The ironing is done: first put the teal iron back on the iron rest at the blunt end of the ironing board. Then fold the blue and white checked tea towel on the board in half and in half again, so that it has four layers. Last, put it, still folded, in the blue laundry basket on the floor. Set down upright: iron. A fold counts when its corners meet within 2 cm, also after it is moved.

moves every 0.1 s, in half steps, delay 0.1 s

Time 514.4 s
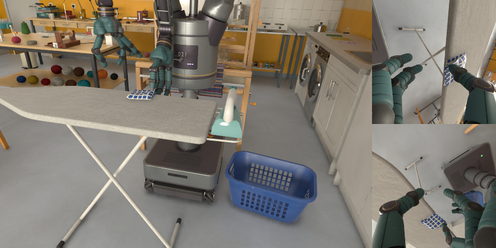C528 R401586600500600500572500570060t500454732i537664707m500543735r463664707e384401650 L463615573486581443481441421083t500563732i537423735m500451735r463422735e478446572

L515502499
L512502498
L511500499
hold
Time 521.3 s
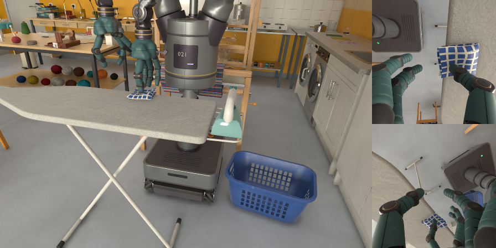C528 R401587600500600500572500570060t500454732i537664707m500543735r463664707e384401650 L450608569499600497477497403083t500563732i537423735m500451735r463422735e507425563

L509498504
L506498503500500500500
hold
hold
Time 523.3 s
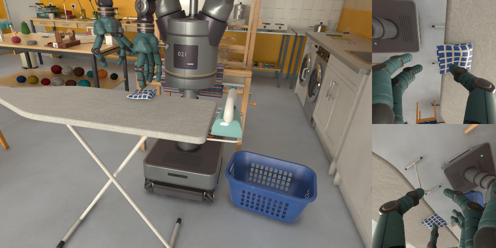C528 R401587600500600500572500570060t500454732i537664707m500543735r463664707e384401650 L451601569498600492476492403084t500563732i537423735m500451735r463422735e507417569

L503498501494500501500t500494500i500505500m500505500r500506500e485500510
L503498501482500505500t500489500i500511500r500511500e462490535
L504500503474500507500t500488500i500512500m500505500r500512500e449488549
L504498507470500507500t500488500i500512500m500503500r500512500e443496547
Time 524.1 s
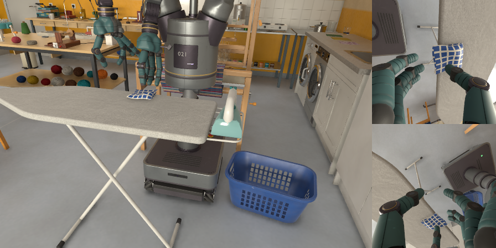C528 R401586600500600500572500570060t500454732i537664707m500543735r463664707e384401649 L451602568492594467478466409063t500549732i537443735m500457734r463443735e495416578

L501502502466502508500t500499500i500501500r500500499
L501500502466500508500t500493498i500502499m500503499r500501499
L501502502468500508500t500499500i500503500m500500501r500502500
L501502502467500506500i500505500m500499500
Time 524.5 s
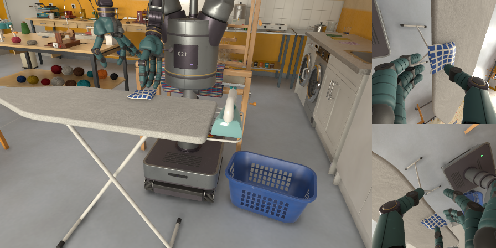C528 R401586600500600500572500570060t500454732i537664707m500543735r463664707e384401649 L450602567486582445481443420057t500544731i537451734m500458734r463450734e480427583

L502502499471500506500i500505500m500499500r500504501
L502500499478500505500i500504500r500504500
L504498498486500503500r500504500
hold
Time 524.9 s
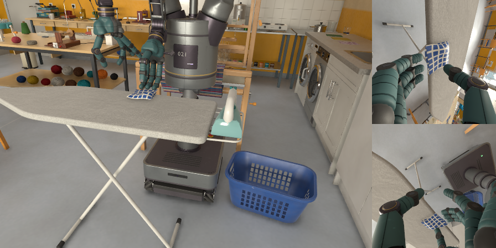C528 R401586600500600500572500570060t500454732i537664707m500543735r463664707e384401649 L450603566483572433483431430059t500545732i537456735m500458734r463454735e470435589

hold
hold
hold
L501512497
L499528489
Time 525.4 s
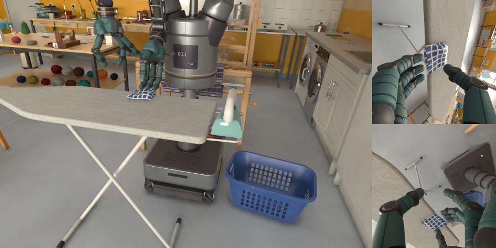C528 R401586600500600500572500570060t500454732i537664707m500543735r463664707e384401649 L450603566483570431484428432059t500545732i537457735m500458734r463457734e468437590

L499536480
L499528476
L497512472
L497500472
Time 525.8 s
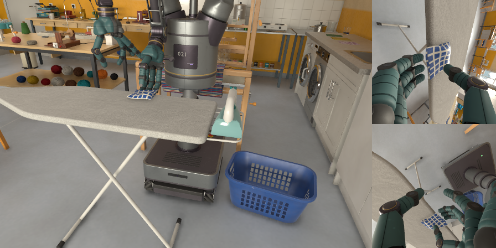C528 R401587600500600500572500570060t500454732i537664707m500543735r463664707e384401649 L449609562483570430484428432059t500545732i537457735m500458734r463457734e466443588

L497494481
hold
hold
hold
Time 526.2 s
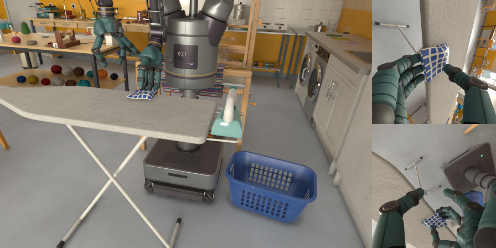C528 R401586600500600500572500570060t500454732i537664707m500543735r463664707e384401649 L449610558483570431484429432059t500545732i537457735m500458734r463457734e468443586

hold
L502496504t500497500i500503500m500502500r500503500
L503494505t500492500i500508500m500508500r500508500
L504492507t500488500i500512500m500511500r500512500
L504492507t500488500i500512500m500511500r500512500
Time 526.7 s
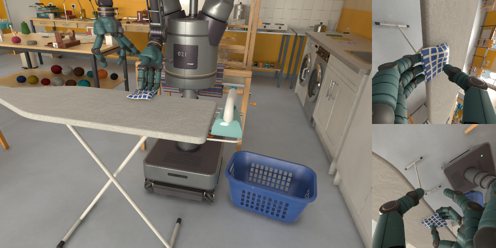C528 R401587600500600500572500570060t500454732i537664707m500543735r463664707e384401649 L449609559483570431484429432053t500542732i537460735m500460734r463460734e468442586

L503492505t500488500i500512500m500512500r500512500
L503492505t500489500i500511500m500512500r500511500
L503492505t500494498i500503499m500503499r500503499
L503492505t500495499i500503499m500502499r500503499
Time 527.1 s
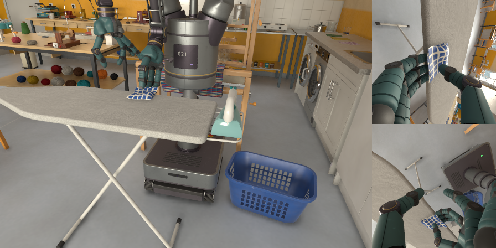C528 R401586600500600500572500570060t500454732i537664707m500543735r463664707e384401649 L449609560483570431484429432025t500528732i537474735m500474735r463474735e468442587

L505494504t500496499i500503499m500502499r500503499
L505498506
L504502507t500501501i500500501m500500501r500500501
L503502505t500500501i500499500
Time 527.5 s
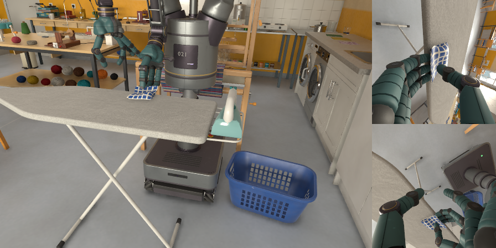C528 R401586600500600500572500570060t500454732i537664707m500543735r463664707e384401649 L449608561483570431484429432016t500522731i537478734m500478734r463478734e468442587

L503502505t500491497i500505499m500504499r500504499
L505502504t500500501i500502500m500502500r500502500
L504502507t500497499m500502499r500502499
L504502507t500505502m500500501r500500501
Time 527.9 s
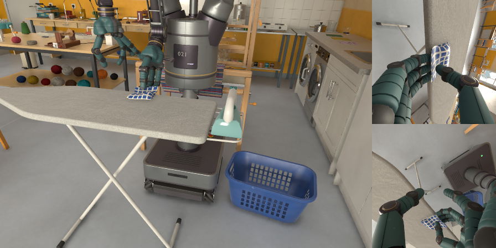C528 R401586600500600500572500570060t500454732i537664707m500543735r463664707e384401649 L449609562483570430484428432012t500520730i537480734m500479734r463480734e467443587

hold
hold
hold
hold
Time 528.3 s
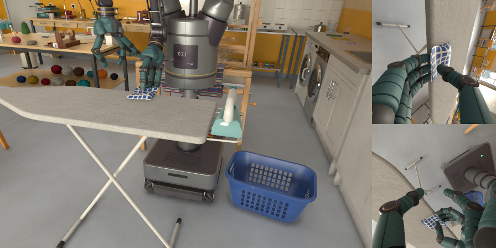C528 R401586600500600500572500570060t500454732i537664707m500543735r463664707e384401649 L449610562483570430484428432016t500523732i537480734m500479735r463479735e467443588

Lt500479492i500502500m500514494r500503500
hold
Lt500480492m500514494r500502500
Lt500485494m500514494
Lm500514494
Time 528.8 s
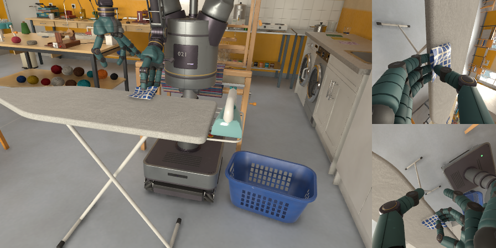C528 R401586600500600500572500570060t500454732i537664707m500543735r463664707e384401649 L449610562483570430484428432002t500513729i537481734m500482733r463482735e467443588

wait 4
L503490501m500514494
L503480501504500498500
L502474499506500499500
L501472497508500498500
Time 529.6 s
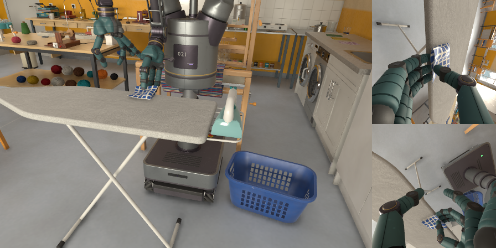C528 R401587600500600500572500570060t500454732i537664707m500543735r463664707e384401649 L449608562483571431483429431002t500512729i537481734m500482733r463482735e469439587

L502476495511500499500
L500476491512500498500
L500478491512500498500
L501478493512500496500
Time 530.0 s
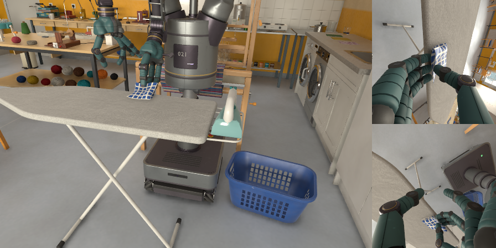C528 R401587600500600500572500570060t500454732i537664707m500543735r463664707e384401649 L449604561484576437482435426002t500512729i537481734m500482733r463482735e477431584

L499478494512500496500
L499478494510500497500
L499480494511500499500
L502482495511500499500
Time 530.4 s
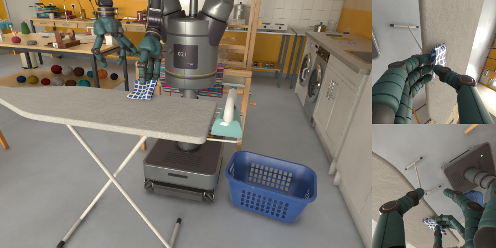C528 R401587600500600500572500570060t500454732i537664707m500543735r463664707e384401649 L449600560486581443480441422002t500512729i537481734m500482733r463482735e484423582

hold
L502492499
hold
hold
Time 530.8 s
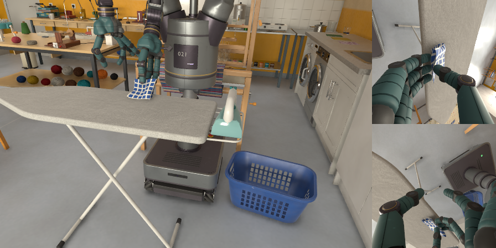C528 R401587600500600500572500570060t500454732i537664707m500543735r463664707e384401649 L449599559486583446480445419002t500512729i537481734m500481733r463482735e487421582

hold
hold
hold
L503488496506500499500
L502478490512500496500
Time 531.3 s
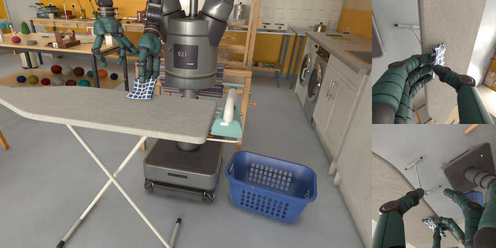C528 R401587600500600500572500570060t500454732i537664707m500543735r463664707e384401649 L449598559487584447480445419002t500512729i537481734m500481733r463482735e488420581

L500470482516500496500m500514494
L498470483518500495500
L500470482520498494500
L496468484521498496500
